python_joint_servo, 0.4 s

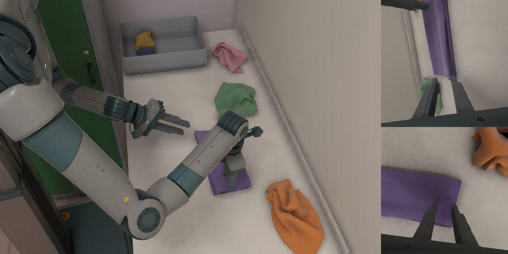R joints 25 24 -32 93 33 -99 -146, 573 -231 42, 4 3 -100, -5 -100 -3, 33. L joints -3 9 -51 111 -39 -66 -37, 487 -1 76, 82 -5 -57, -57 4 -82, 30. Torso joints 937. Base. Camera 258 -855 1029, 20 65 -73, 95 -30 -1
right.servo_j([0.432, 0.413, -0.557, 1.619, 0.575, -1.720, -2.550])
right.gripper.move(0.033)
left.servo_j([-0.052, 0.153, -0.897, 1.941, -0.683, -1.155, -0.638])
left.gripper.move(0.030)
torso.move(0.937)
base.move(0.000, 0.000, 0.000)

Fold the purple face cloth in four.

right.servo_j([0.443, 0.399, -0.571, 1.533, 0.584, -1.689, -2.577])
